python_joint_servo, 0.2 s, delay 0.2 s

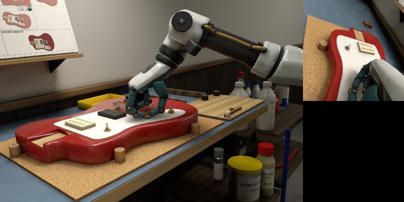R joints 25 13 88 31 -81 -28, 554 -260 52, 0 0 -100, 87 50 0, 3, tips 18 34 106, 19 59 108, 7 45 63, -10 43 56, -22 41 51. Torso joints 441. Base. Camera 343 369 258, 29 -93 -24, -96 -29 -4
arm.servo_j([0.435, 0.225, 1.542, 0.535, -1.406, -0.493])
arm.gripper.move(0.003)
arm.move_thumb(0.018, 0.034, 0.106)
arm.move_index(0.019, 0.059, 0.108)
arm.move_middle(0.007, 0.045, 0.063)
arm.move_ring(-0.010, 0.043, 0.056)
arm.move_little(-0.022, 0.041, 0.051)
torso.move(0.441)
base.move(0.000, 0.000, 0.000)

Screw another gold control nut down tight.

arm.servo_j([0.435, 0.225, 1.541, 0.535, -1.405, -0.494])
arm.gripper.move(0.006)
arm.move_thumb(0.010, 0.033, 0.106)
arm.move_index(0.026, 0.062, 0.108)
arm.move_middle(0.007, 0.045, 0.066)
arm.move_ring(-0.010, 0.042, 0.059)
arm.move_little(-0.021, 0.040, 0.054)
